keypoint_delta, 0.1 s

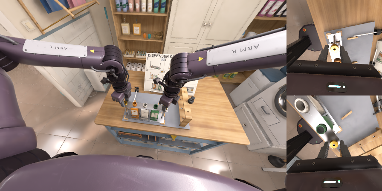R 128 464 281, 1 100 0, 62 0 78, 34. L -107 464 311, 0 100 0, 41 0 91, 34. Base. Camera 1512, 0 79 61, 100 0 0

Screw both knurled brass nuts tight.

R499500500525499490477499511 L500500500475500505527499496 B500500500
